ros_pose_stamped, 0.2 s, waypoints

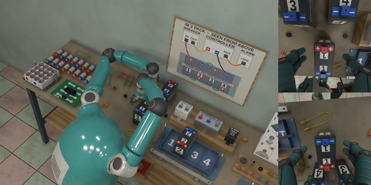R 364 154 170, 0 -1 -100, -49 87 -1, 95, tips 0 -56 145, 12 57 147, -12 57 147. L 459 211 172, 0 1 -100, 50 -87 -1, 96, tips 0 56 145, 12 -58 147, -12 -57 147. Base. Camera -274 -896 1603, 35 59 -73, 89 -46 5
right_pose: {position: {x: 0.3640, y: 0.1541, z: 0.1702}, orientation: {x: 0.256, y: -0.967, z: 0.003, w: 0.001}}
right_gripper: {position: 0.0954}
right_thumb: {thumb_x: 0.0000, thumb_y: -0.0558, thumb_z: 0.1454}
right_index: {index_x: 0.0115, index_y: 0.0567, index_z: 0.1469}
right_middle: {middle_x: -0.0115, middle_y: 0.0566, middle_z: 0.1469}
left_pose: {position: {x: 0.4593, y: 0.2113, z: 0.1723}, orientation: {x: -0.966, y: -0.260, z: -0.001, w: 0.003}}
left_gripper: {position: 0.0965}
left_thumb: {thumb_x: 0.0000, thumb_y: 0.0563, thumb_z: 0.1455}
left_index: {index_x: 0.0115, index_y: -0.0577, index_z: 0.1471}
left_middle: {middle_x: -0.0115, middle_y: -0.0569, middle_z: 0.1470}
base: {forward: 0.0000, left: 0.0000, turn_left: 0.000}

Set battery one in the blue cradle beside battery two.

right_pose: {position: {x: 0.3623, y: 0.1573, z: 0.1431}, orientation: {x: 0.260, y: -0.966, z: 0.003, w: 0.000}}
right_gripper: {position: 0.0901}
right_thumb: {thumb_x: 0.0000, thumb_y: -0.0535, thumb_z: 0.1454}
right_index: {index_x: 0.0115, index_y: 0.0527, index_z: 0.1469}
right_middle: {middle_x: -0.0115, middle_y: 0.0526, middle_z: 0.1469}
left_pose: {position: {x: 0.4585, y: 0.2140, z: 0.1433}, orientation: {x: -0.965, y: -0.264, z: -0.001, w: 0.003}}
left_gripper: {position: 0.0914}
left_thumb: {thumb_x: 0.0000, thumb_y: 0.0542, thumb_z: 0.1455}
left_index: {index_x: 0.0115, index_y: -0.0537, index_z: 0.1471}
left_middle: {middle_x: -0.0115, middle_y: -0.0529, middle_z: 0.1470}
